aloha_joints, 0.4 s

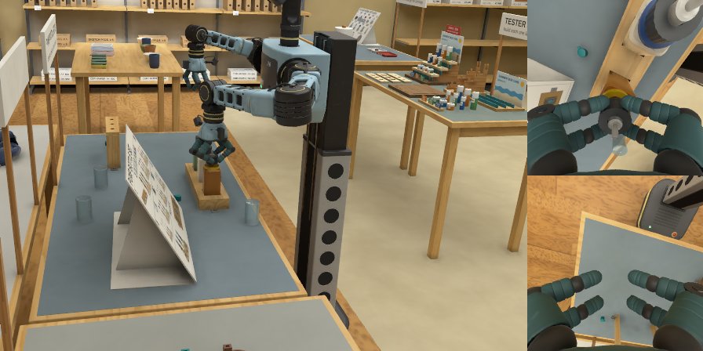R joints 117 109 -102 133 -87 106 100, 293 -404 200, 0 0 -100, -27 96 0, 28, tips 19 -22 109, 19 22 109, -19 22 109, -19 -22 109. L joints 90 72 -96 137 -95 85 -89, 338 224 124, 1 -1 -100, -90 -43 -1, 11, tips 19 13 107, 19 -14 108, -19 -14 107, -19 14 107. Torso joints 683. Base. Camera 635 1873 728, -25 -90 -35, -97 25 5
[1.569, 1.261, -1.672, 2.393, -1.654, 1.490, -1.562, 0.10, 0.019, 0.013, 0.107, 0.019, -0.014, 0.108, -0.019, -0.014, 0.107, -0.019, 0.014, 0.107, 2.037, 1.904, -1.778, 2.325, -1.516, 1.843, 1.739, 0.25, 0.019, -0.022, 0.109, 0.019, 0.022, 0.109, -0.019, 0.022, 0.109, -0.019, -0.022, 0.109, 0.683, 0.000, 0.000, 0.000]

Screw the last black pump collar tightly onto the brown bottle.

[1.584, 1.257, -1.697, 2.383, -1.646, 1.480, -2.624, 0.00, 0.019, 0.009, 0.104, 0.019, -0.005, 0.101, -0.019, -0.006, 0.103, -0.019, 0.005, 0.101, 2.037, 1.904, -1.778, 2.325, -1.516, 1.843, 1.739, 0.25, 0.019, -0.022, 0.109, 0.019, 0.022, 0.109, -0.019, 0.022, 0.109, -0.019, -0.022, 0.109, 0.683, 0.000, 0.000, 0.000]
